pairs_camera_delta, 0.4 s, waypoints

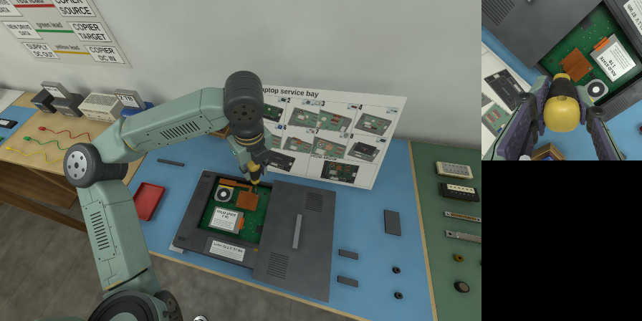R 35 26 576, 12 54 84, -85 50 -19, 31. Base. Camera 1562, -12 -54 -83

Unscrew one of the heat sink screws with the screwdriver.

position x=-1 y=+1 z=+0 rotation rx=+6.4 ry=+28.7 rz=+45.3 grip=-31 | base forward=+0 left=+0 turn_left=+0.0
